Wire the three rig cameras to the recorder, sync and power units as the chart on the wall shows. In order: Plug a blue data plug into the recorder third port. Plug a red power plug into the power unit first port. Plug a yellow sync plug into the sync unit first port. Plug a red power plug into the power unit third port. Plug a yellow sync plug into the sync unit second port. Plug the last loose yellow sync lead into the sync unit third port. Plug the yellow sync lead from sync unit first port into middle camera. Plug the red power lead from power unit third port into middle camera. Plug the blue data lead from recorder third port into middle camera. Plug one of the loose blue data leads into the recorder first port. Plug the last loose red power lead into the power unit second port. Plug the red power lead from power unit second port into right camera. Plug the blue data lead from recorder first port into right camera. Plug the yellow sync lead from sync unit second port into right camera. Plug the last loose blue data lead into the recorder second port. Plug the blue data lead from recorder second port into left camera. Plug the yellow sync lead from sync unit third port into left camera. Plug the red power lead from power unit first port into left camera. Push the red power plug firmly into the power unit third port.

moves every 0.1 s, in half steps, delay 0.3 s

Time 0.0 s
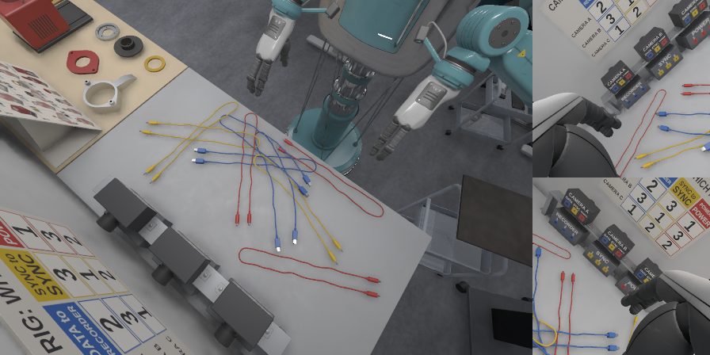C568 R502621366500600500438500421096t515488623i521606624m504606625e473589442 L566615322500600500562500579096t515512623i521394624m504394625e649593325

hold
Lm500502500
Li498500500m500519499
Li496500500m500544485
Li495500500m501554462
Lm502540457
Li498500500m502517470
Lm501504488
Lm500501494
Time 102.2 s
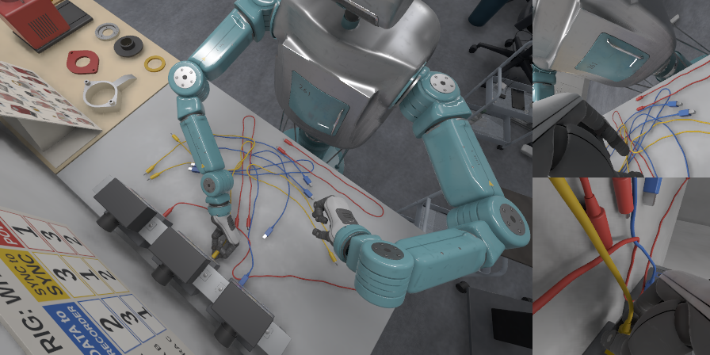C568 R464693265447556436582513444000t521544621i516554625m506543571e448636372 L528637278469595502494500400012t515472624i515434626m506457574e601612272

R499488497496502498500t499525486m500500497
Rm500500497
Rt498523487m500500497
R502498501500500500500i506470483m500500497
Rm500500497
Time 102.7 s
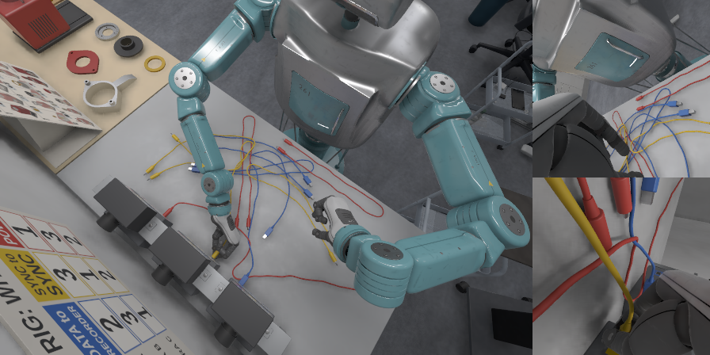C568 R464693265447556436581511443000t522547621i517553624m506544570e448638373 L528637278469595502494500400012t515472624i515434626m506457574e601612272

Rm500500497
R500498500t497523487
Rt497520489i505474486m500501498
Rt498509496i502489495m500501500
Rt500499500i500501500m500500501
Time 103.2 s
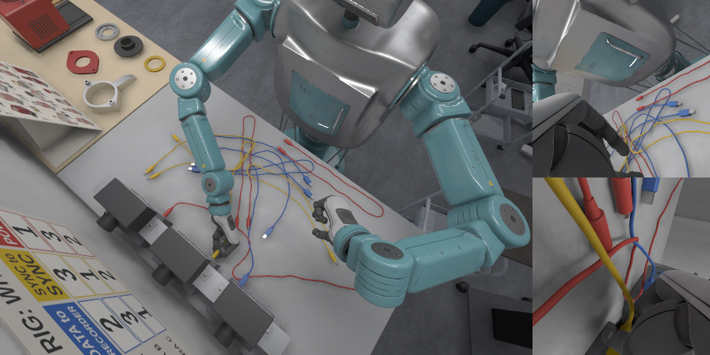C568 R465694265447556436581510443000t523547621i517552624m506544565e448639373 L528637278469595502494500400012t515472624i515434626m506457574e601612272

Rt500498499i499502500
Rt499497499i499502500m500499501
Rt496488502i499509501m500499505
Rt493482503i499512500
Rt491482503i499512500
Rt495492501i499505500m500500502
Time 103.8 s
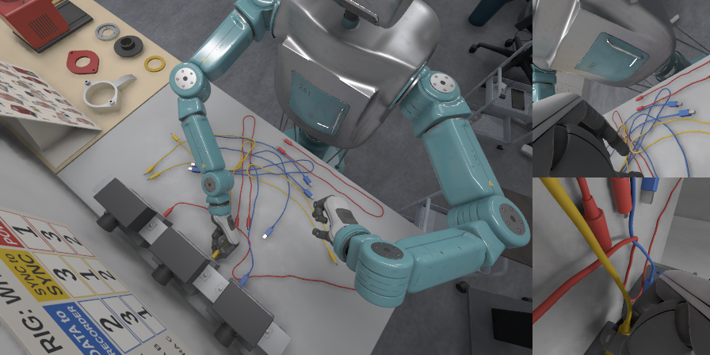C568 R464693265447556436581510442000t523543621i516556625m506544565e448639373 L528637278469595502494500400012t515472624i515434626m506457574e601612272

Rt498499501m500500502
Ri500499500m500500502
Rm500500502
Rt499501500i500499500m500500502
Rt499501500m500500502
Rm500500502
Rt499501500
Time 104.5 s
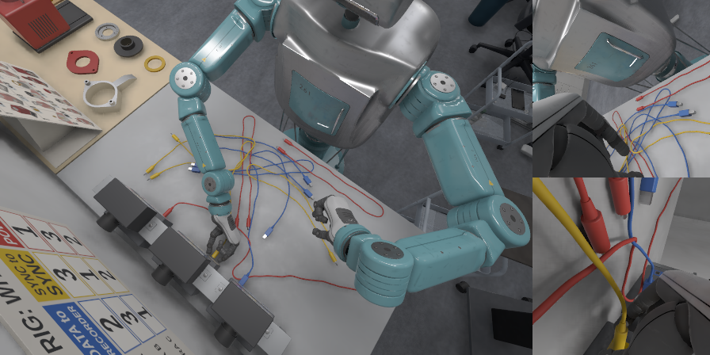C568 R465693265447556436581510442013t516528625i515568625m507543572e448639373 L528637278469595502494500400012t515472624i515434626m506457574e601612272

hold
R500500500
R502494505498500499500
R506486510495502496500
R510486516494502493500
R514490518493502492500
R513494519493502492500
R512494517494502493500
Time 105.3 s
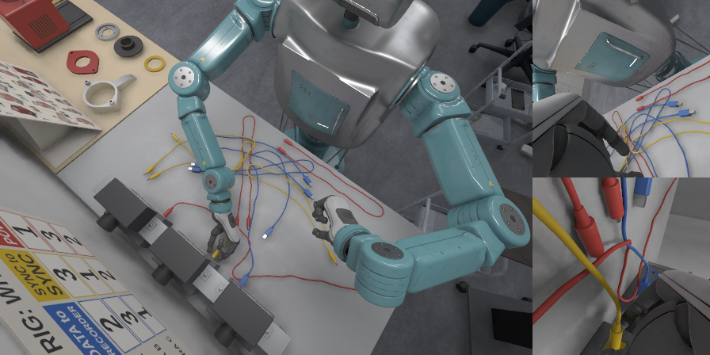C568 R465692266447555435581508442012t515529625i515567626m507543574e447640375 L528637278469595502494500400012t515472624i515434626m506457574e601612272

R508496511
R505500504499500497500
hold
hold
R502504501t501505500i500496500
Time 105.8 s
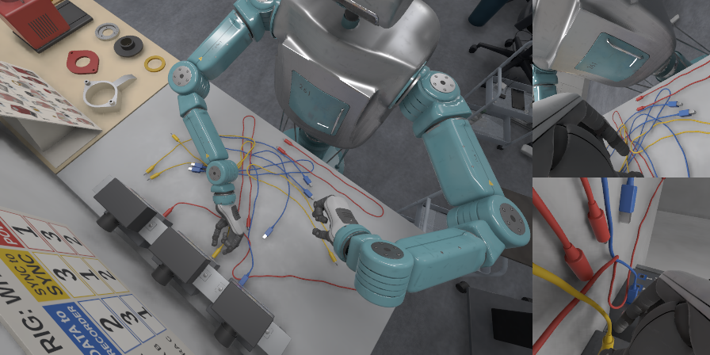C568 R469690271450555434580501440011t515529625i515567626m507543574e445645380 L528637278469595502494500400012t515472624i515434626m506457574e601612272

R504510502500502500500
R504508502t500505500i500495500
Rt500505500i500495500
Rt500505500i501495500
Rt500505500i500495500
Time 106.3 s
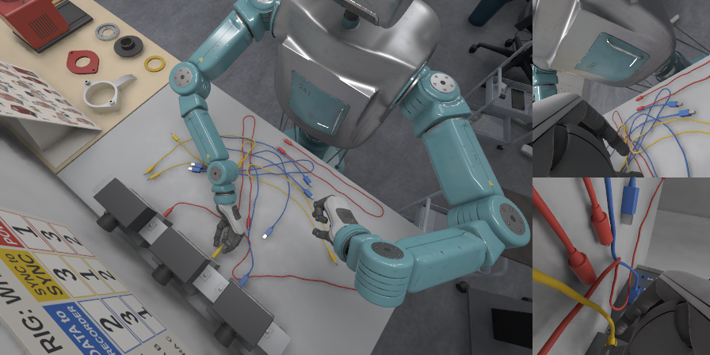C568 R469692271450556434580500439006t515533625i515564626m507543574e445646380 L528637278469595502494500400012t515472624i515434626m506457574e601612272

Rt500505499i501495500
Rt500505499i501495500
Ri501495499
Rt501513495i502487494m500501498
Rt502524490i504476489m500500497
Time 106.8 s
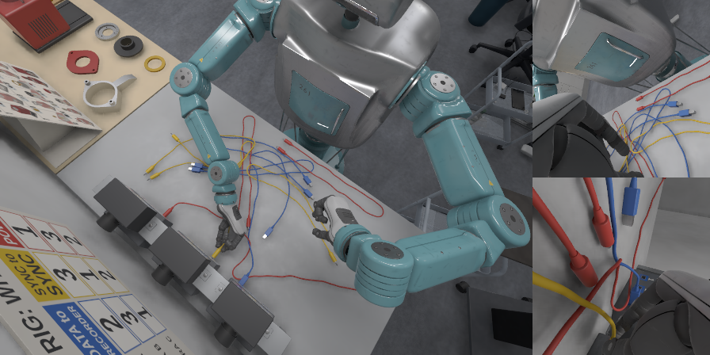C568 R469692271450556434580500439000t515539625i516558626m507543574e446646381 L528637278469595502494500400012t515472624i515434626m506457574e601612272

Rt503526489i505474488m500500497
Rm500500497
Rm500500497
Rm500500497
Rm500500497
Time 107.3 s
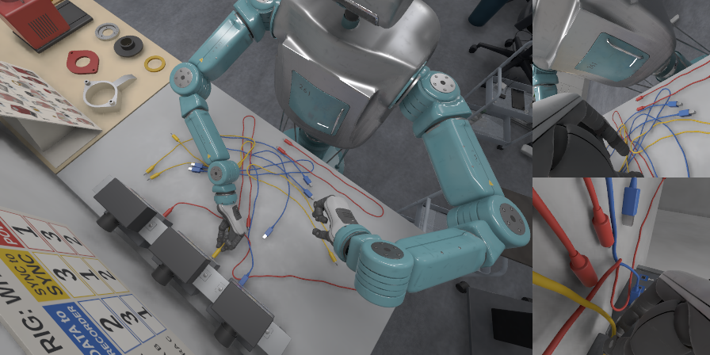C568 R469691271450556434580500440000t516540624i516556626m507543571e446646381 L528637278469595502494500400012t515472624i515434626m506457574e601612272

hold
R495500496501500503500m500500497
R493500492503500504500
Rm500500497
R492500494
R492500494499500502500
Rm500501499
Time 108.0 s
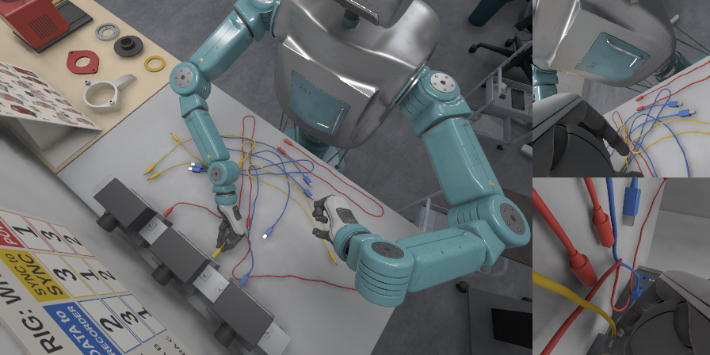C568 R469691271449556434580501440000t516540624i516556626m507544565e446645380 L528637278469595502494500400012t515472624i515434626m506457574e601612272

Rt503529486i506471485
R488500492503498504500t503532484i506468483
R485500489506496507500i507468482
R484498488t503532483
R485498490501500503500
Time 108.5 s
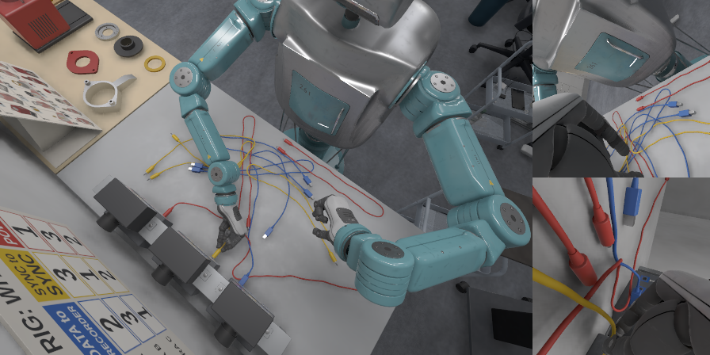C568 R469691271449555434580502440000t516540624i516556626m507545563e446645380 L528637278469595502494500400012t515472624i515434626m506457574e601612272

hold
hold
R483502490502496505500t503536480i508464478
R479500488503494508500t503537479i508463477
R477498487502496505500t503537479
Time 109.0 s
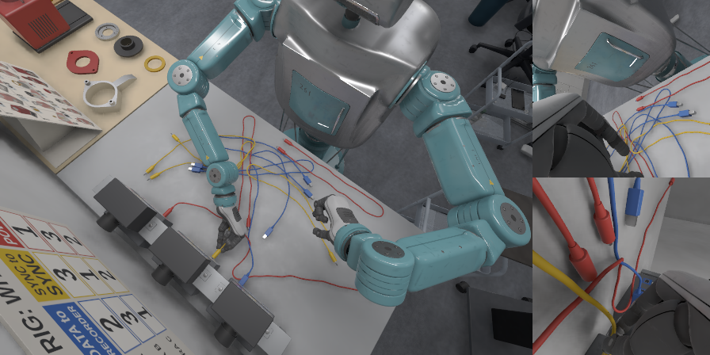C568 R469691270450556434582506443000t517541624i516556626m507545563e445642378 L529637278469595502494500400012t515472624i515434626m506457574e601612272

R479500488501500503500i508462477
hold
hold
R477500487502498505500t503541474i509458472
R474498485503494508500t504542472i510457470
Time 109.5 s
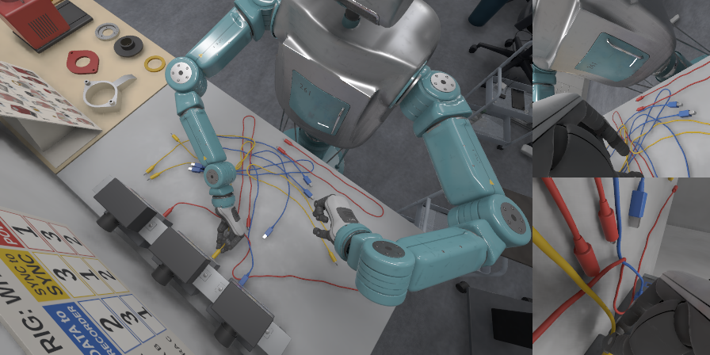C568 R469691270451556433584509447000t519541624i516556626m507545563e445638377 L529637278469595501494500400012t515472624i515434626m506457574e601612272

hold
R481500489501500503500t503542473
hold
hold
R486500491495508497500
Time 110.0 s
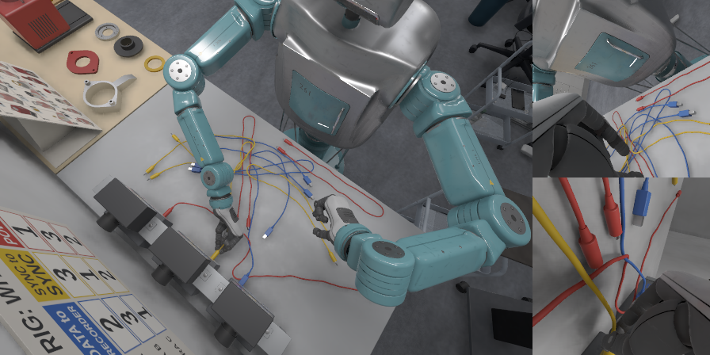C568 R468691269452556432586512450000t519542624i516556626m507545563e445635375 L529637278469595501494500400012t515472624i515434626m506457574e601612272

R492500494491512491500
R495500496490514489500
R498500499490512489500
R496498498493508492500
R497498496
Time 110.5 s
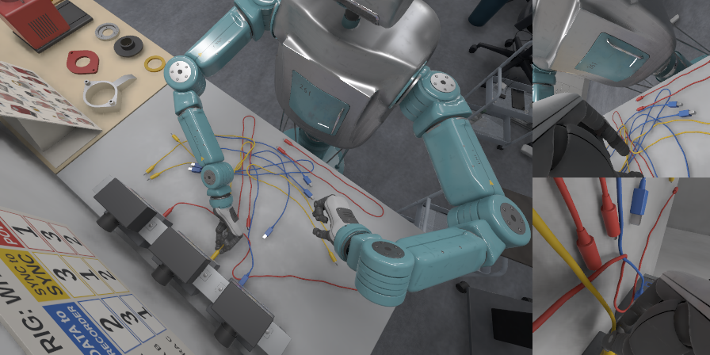C568 R468691269452556432584508447000t519543624i516557626m507545563e445638377 L528637278469595502494500400012t515472624i515434626m506457574e601612272

hold
hold
R500500500500500500500
hold
hold
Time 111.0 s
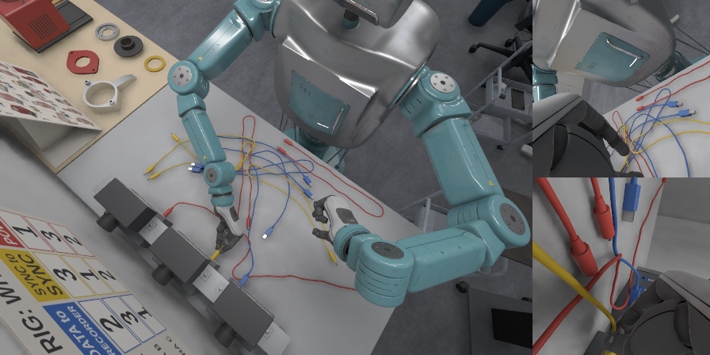C568 R468691270452556432582501442000t518542624i516557626m507545563e445644379 L528637278469595502494500400012t515472624i515434626m506457574e601612272

hold
Rt504539475i509458472
R497498496t502524487i506472485m500499503
R497498496500502500500t499499498i501496497m500499507
Rt498487501i499509500
R496500498t498486501i499510500m500500504
Rt498486501i499510500m499500502
Rt499495500i499504500m499500502
Rt499500500i500501500m500500502
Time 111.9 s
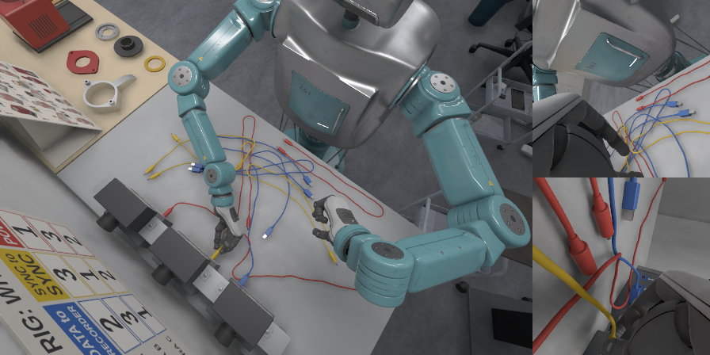C568 R468691269452556433581501442002t516535624i516560625m507544569e445644379 L528637278469595502494500400012t515472624i515434626m506457574e601612272

Rt500502500i500499500m500500502
Rm500500502
Rm500500502
Rm500500502
R504494506498498499500
R512484521498490499500
R521474543500480500500
R529468565499466502500
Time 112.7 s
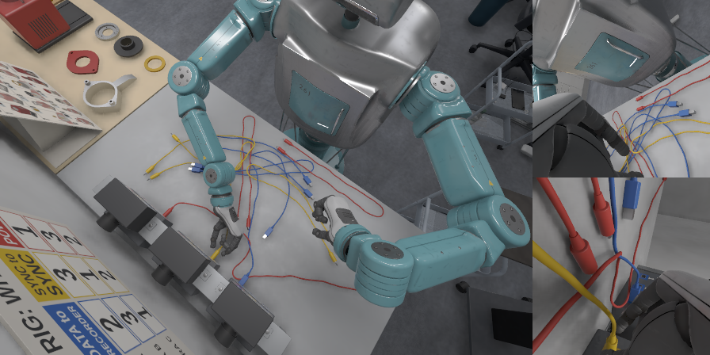C568 R468691269452556433581501442012t515528624i515566625m506543574e445644379 L528637278469595502494500400012t515472624i515434626m506457574e601612272

R533472580497456501500
R530486587498452499500
R524504580501458498500
R513526553500468500500
R505534527500480500500
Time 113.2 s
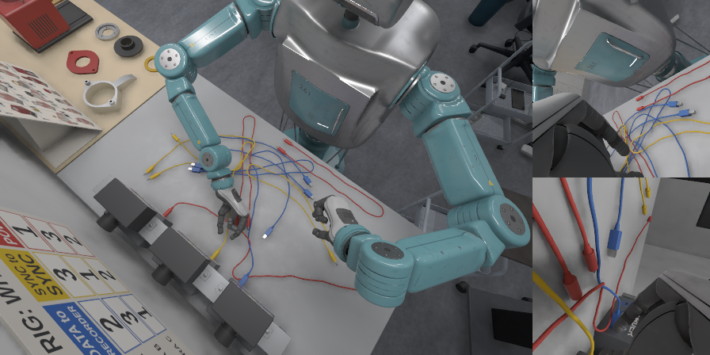C568 R473685280465555424591501458012t515528624i515566625m506543574e436635388 L528637278469595502494500400012t515472624i515434626m506457574e601612272

R502522510
hold
hold
hold
R500518491502496501500
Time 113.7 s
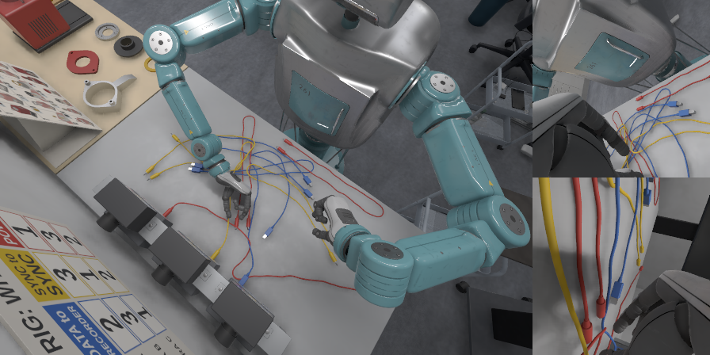C568 R479689294488554417599500486012t515528624i515566625m506543574e432627392 L528637278469595502494500400012t515472624i515434626m506457574e601612272

R500534482502494501500
R500536487500494500500
R500530496500494500500
R500522500
R500516500
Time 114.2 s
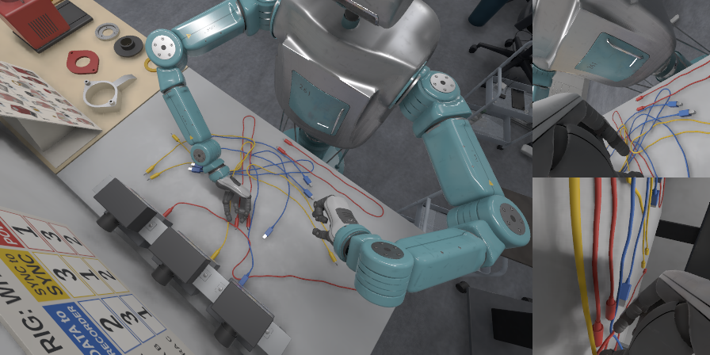C568 R479694292490555417599501489012t515528624i515566625m506543574e434627389 L528637278469595502494500400012t515472624i515434626m506457574e601612272

Rt502500500
hold
Rt505500500
hold
Rt506501501
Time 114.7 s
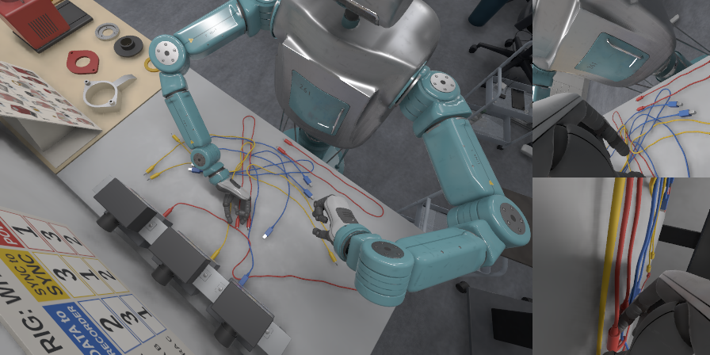C568 R479697292492554416600501491012t512528624i515566625m506543574e435629387 L528637278469595502494500400012t515472624i515434626m506457574e601612272

Rt504504501i500496501
Ri500496500
Rt503506500i500495500
Rt503507500i500494500
Rt504507500
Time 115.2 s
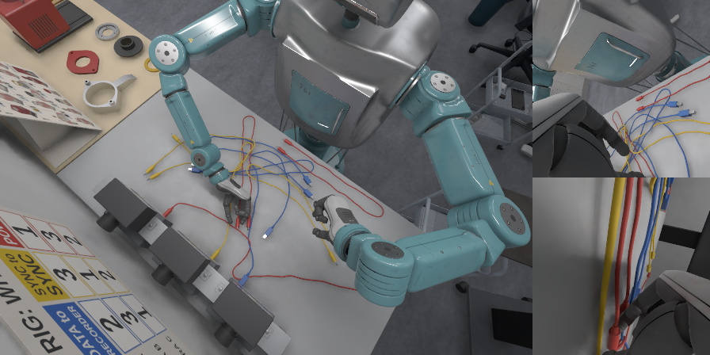C568 R479697292492554416600501491010t512529625i515565626m506543574e435629387 L528637278469595502494500400012t515472624i515434626m506457574e601612272

Rt504507500i501497500
Rt503507499i500500499
Rt503507498i501492498
Rt504516495i503482495m500500497
Rt506523491i505474490
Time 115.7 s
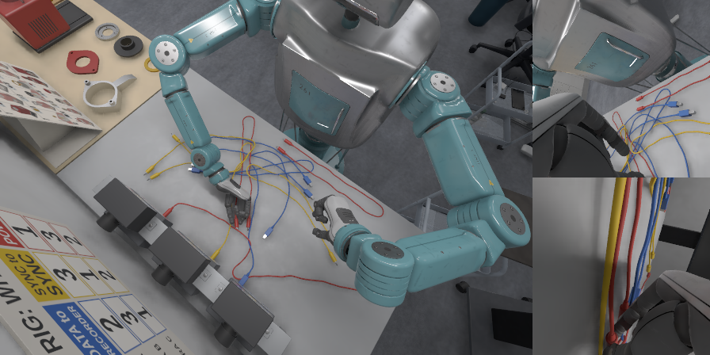C568 R479697292492554416600501491002t512534625i516560626m506543574e435629387 L528637278469595502494500400012t515472624i515434626m506457574e601612272

Rt505526489i505473488m500500497
Rt506526489i505473488m500500497
Rm500500497
Rm500500497
Rm500500497
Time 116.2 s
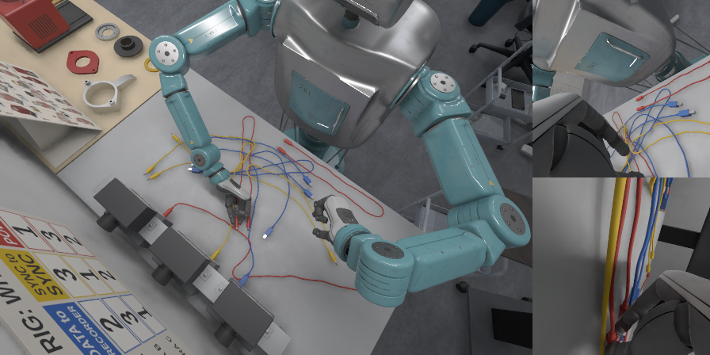C568 R479697291492554416600500491000t512537624i516558626m506544571e435629387 L528637278469595502494500400012t515472624i515434626m506457574e601612272

hold
Rt506526489m500500497
hold
R497506505m500500497
R500504513
R500500522
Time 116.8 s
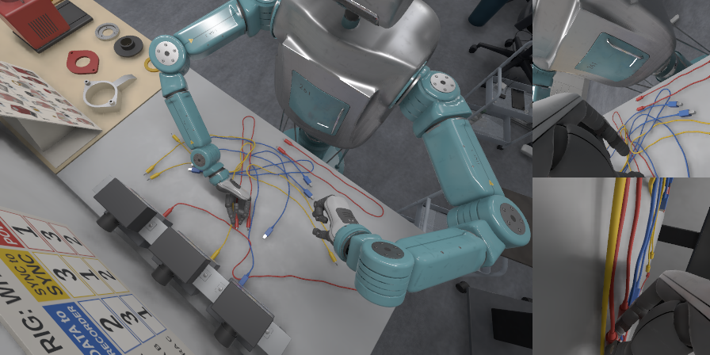C568 R479697291492554416600500491000t512537624i516558626m506544566e435629387 L528637278469595502494500400012t515472624i515434626m506457574e601612272

R502496529m500501499
R502490529
R502482523t505520493i503479491m500501499
R501474516t505512496i502486495
R501466507
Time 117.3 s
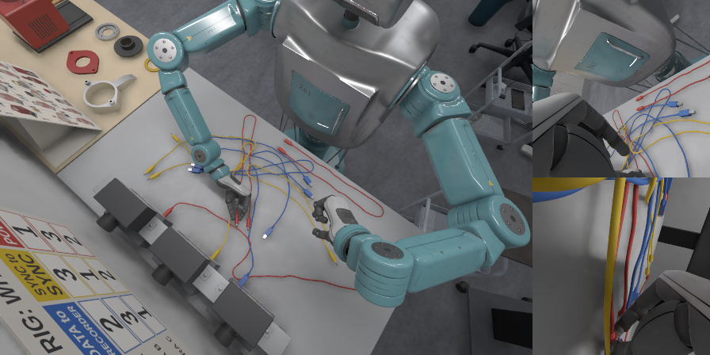C568 R479697295492555417600500491000t512537624i516557626m507544563e433630391 L528637278469595502494500400012t515472624i515434626m506457574e601612272

R499468502
R500482500t504513496
hold
hold
R485486508500506500500
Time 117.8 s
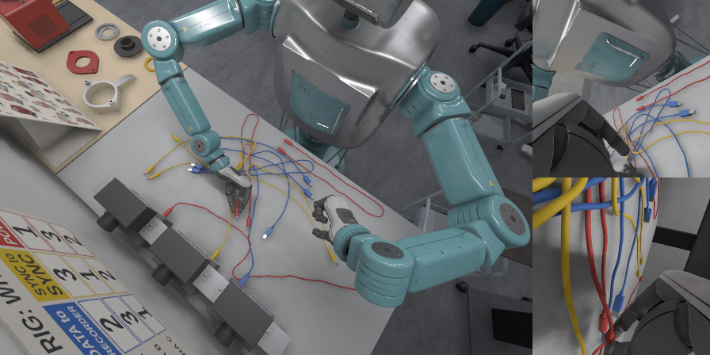C568 R479691299492554417600501491000t512536624i517557626m507545562e431625394 L528637278469595502494500400012t515472624i515434626m506457574e601612272

R468472520501514498500
R442472534501524498500t502514496
R424480544503534499500
R413486547502540501500
R407490547502542501500
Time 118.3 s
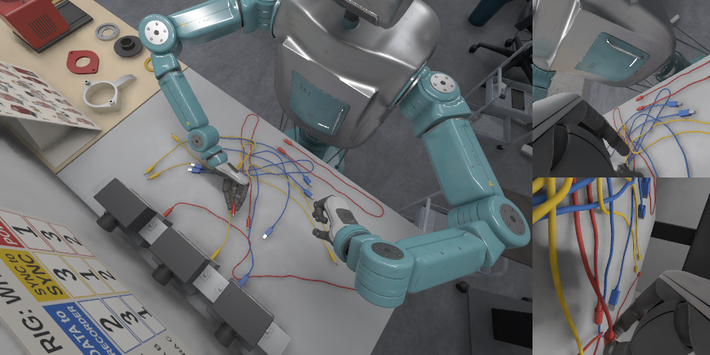C568 R476686301488555417599500486000t513536624i517557626m507545562e429623398 L528637278469595502494500400012t515472624i515434626m506457574e601612272

R404496543503542499500
R402500538501540498500
R403504532500540500500t501513496
R402508524502540501500
R400514515502530501500
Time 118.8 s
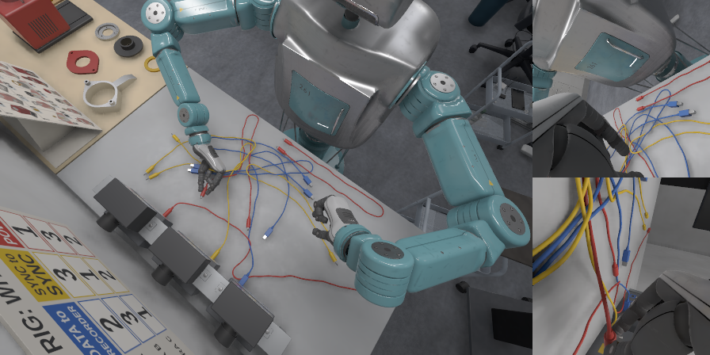C568 R452683313461557427588500453000t512537625i517557626m507545562e426629422 L528637278469595502494500400012t515472624i515434626m506457574e601612272

R403518505500516500500
R411522491500506500500
R424526479
R444522473
R465516477
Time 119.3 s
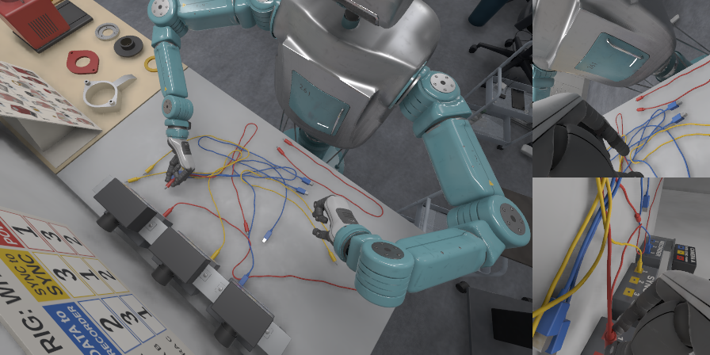C568 R425686319442557442571500430000t512537624i517557626m507545562e427632430 L528637278469595502494500400012t515472624i515434626m506457574e601612272

R483508485
hold
hold
hold
R500504500496502503500
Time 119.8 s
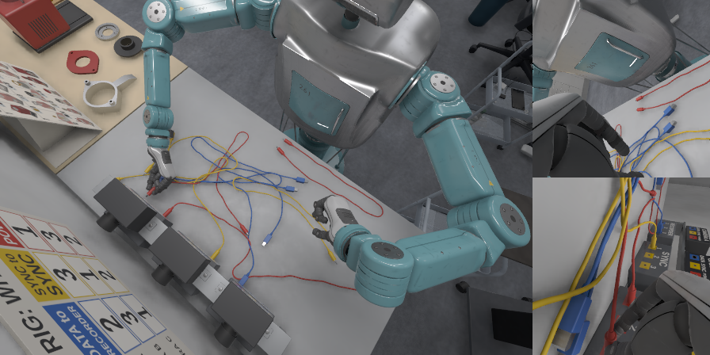C568 R412691314442557442571501429000t511537624i517557626m507545562e426629422 L528637278469595502494500400012t515472624i515434626m506457574e601612272

R496506498493502506500
R495504497t501513496
R494500495496500503500
R494498493501498503500
R494500493503498504500
